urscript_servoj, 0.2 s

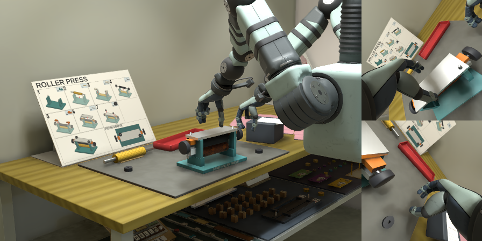R joints 146 20 19 124 26 14 -5, 497 -201 89, 0 1 -100, 100 -3 0, 35, tips 13 16 105, 20 63 105, 5 63 105, -8 34 55. L joints 146 -2 44 111 38 -3 12, 493 5 145, -1 0 -100, -100 9 1, 68, tips 12 1 104, 20 -79 105, 6 -80 105, -8 -34 55. Torso joints 670. Base. Camera -460 1219 493, 65 -73 -22, -75 -66 -2
servoj([2.5431, 0.3542, 0.3256, 2.1634, 0.4474, 0.2417, -0.0910]) # right
rq_move(145) # right
set_thumb([0.013, 0.016, 0.105]) # right
set_index([0.020, 0.063, 0.105]) # right
set_middle([0.005, 0.063, 0.105]) # right
set_ring([-0.008, 0.034, 0.055]) # right
servoj([2.5419, -0.0329, 0.7735, 1.9341, 0.6587, -0.0437, 0.2115]) # left
rq_move(41) # left
set_thumb([0.012, 0.001, 0.104]) # left
set_index([0.020, -0.079, 0.105]) # left
set_middle([0.006, -0.080, 0.105]) # left
set_ring([-0.008, -0.034, 0.055]) # left
set_torso([0.670])
set_base([0.000, 0.000, 0.0000])

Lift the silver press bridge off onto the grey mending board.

rq_move(144) # right
set_index([0.020, 0.064, 0.105]) # right
servoj([2.5278, -0.0379, 0.7692, 1.9433, 0.6523, -0.0215, 0.2125]) # left
rq_move(40) # left
set_thumb([0.013, 0.001, 0.104]) # left
set_middle([0.006, -0.079, 0.105]) # left
set_base([0.000, 0.000, 0.0001])
